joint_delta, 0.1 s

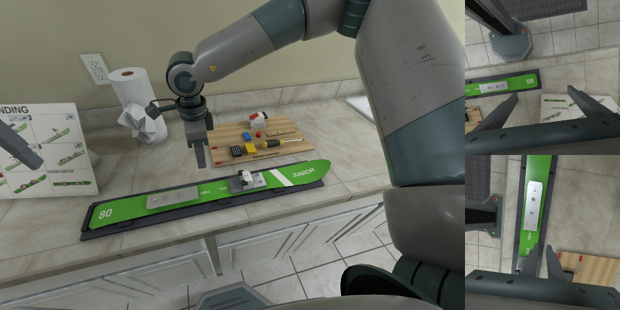R joints 120 15 -114 112 -67 66 -5, 501 -8 128, 0 1 -100, 100 1 0, 20. L joints 123 67 -92 120 -64 108 -123, 439 374 274, 0 0 -100, 0 100 0, 128. Torso joints 712. Base. Head -14 46. Camera 134 -17 524, 67 -16 -72, -23 -97 0

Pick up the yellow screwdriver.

R501582468508485515427500 B500500500 E500499
